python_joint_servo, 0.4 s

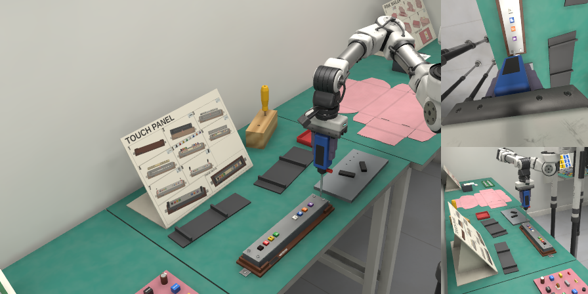R joints 41 104 -80 139 -73 86 5, 504 159 205, 0 0 -100, 100 7 0, 42. Torso joints 671. Base. Camera -88 1146 919, 61 -60 -52, -73 -69 -6
arm.servo_j([0.715, 1.822, -1.398, 2.428, -1.277, 1.493, 0.086])
arm.gripper.move(0.042)
torso.move(0.671)
base.move(0.000, 0.000, 0.000)

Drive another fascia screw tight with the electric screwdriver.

arm.servo_j([0.712, 1.821, -1.400, 2.451, -1.279, 1.484, 0.110])
arm.gripper.move(0.032)
